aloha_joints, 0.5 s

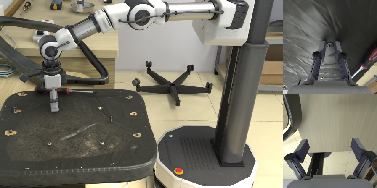R joints 127 0 67 0 -60 0, 679 -248 240, 0 0 -100, 0 -100 0, 96. L joints 98 17 32 -3 -66 -4, 720 441 90, 0 1 -100, 20 -98 -1, 20. Torso joints 599. Camera 516 1561 767, -8 -87 -49, -100 6 5
[1.716, 0.294, 0.561, -0.058, -1.145, -0.069, 0.21, 2.214, 0.000, 1.168, -0.002, -1.043, 0.002, 1.00, 0.599]

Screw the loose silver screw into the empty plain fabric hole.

[1.696, 0.294, 0.534, -0.049, -1.156, -0.079, 0.09, 2.210, -0.001, 1.162, -0.002, -1.046, 0.003, 1.00, 0.598]
